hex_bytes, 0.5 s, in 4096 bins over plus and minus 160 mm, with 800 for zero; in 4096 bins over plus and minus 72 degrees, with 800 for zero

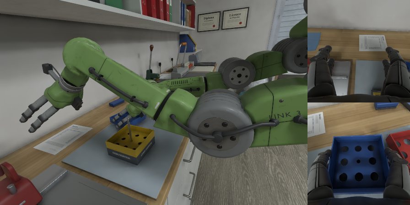R -163 349 687, -56 68 48, 65 0 76, 125, tips 18 -72 146, 18 69 147, -18 76 141, -18 -78 141. L -331 180 424, -70 64 31, 40 0 92, 126, tips 18 74 147, 18 -74 147, -18 -74 147, -18 74 147. Base. Camera 389, -3 37 93, 100 7 0

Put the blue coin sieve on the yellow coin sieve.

AAF6E73828497FC7BB1EB7FF80F7F88008008008008127FB8008008008007FF7F8800800800000800800800800800800800800800800800800800800800
